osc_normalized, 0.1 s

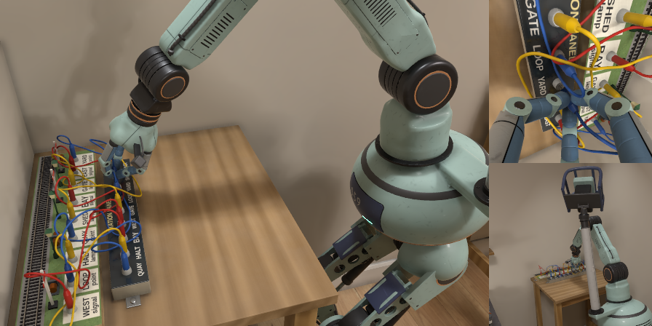R 586 -77 78, 43 -21 -88, 75 -45 48, 5, tips 0 -9 144, 10 4 146, -11 5 146. Base. Camera 557 744 612, -24 -80 -55, -96 29 0

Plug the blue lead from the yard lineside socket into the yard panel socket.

[0.000, 0.000, -0.011, 0.000, 0.000, 0.000, 1.00, 0.000, 0.000, 0.000, 0.000, 0.000, 0.000, 0.000, 0.000, 0.000, 0.000, 0.000, 0.000]
